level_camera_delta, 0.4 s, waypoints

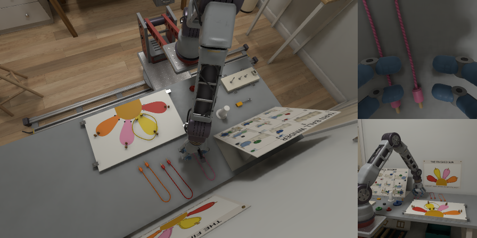R 137 764 104, 8 97 -24, -95 0 -31, 32, tips 18 -24 131, 18 24 130, -18 24 131, -18 -24 130. Base. Camera 790, 8 94 34, 100 -9 0

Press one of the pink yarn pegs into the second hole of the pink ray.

R500503502499500499490t500505500i500495500m500495500r500505500
